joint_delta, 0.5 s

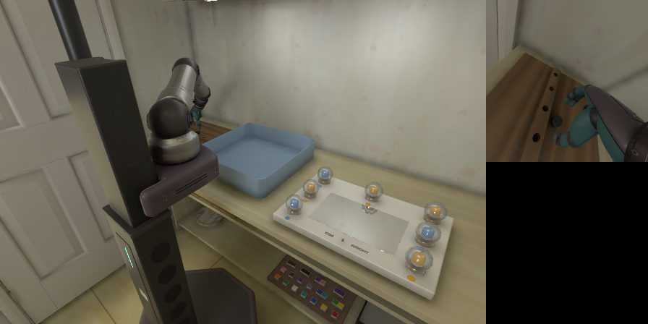R joints -43 79 -2 38 39 38 -62, 551 558 63, -1 0 -100, 19 98 -1, 65, tips 15 7 124, 24 87 125, 6 87 125, -10 41 66, -22 38 59. Torso joints 708. Base. Camera -302 -609 606, 63 60 -49, 66 -75 -5

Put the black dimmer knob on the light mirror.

R503503504500501496494501t500500500i500500500m500500500r500500500l500500500
